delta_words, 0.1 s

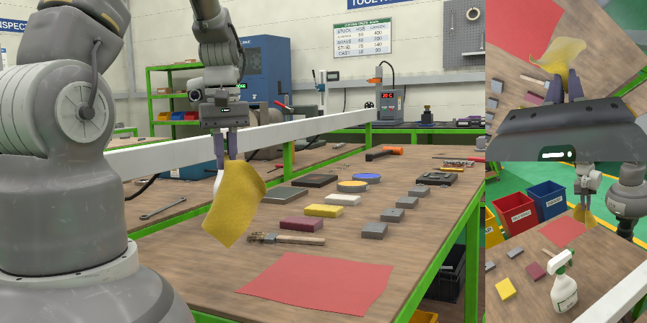R -40 139 951, 0 100 0, -98 0 -21, 14. Camera 1213, -1 14 99, 100 5 0

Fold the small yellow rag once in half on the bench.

R left 9 down 5 near 4 ccw 12 close 7
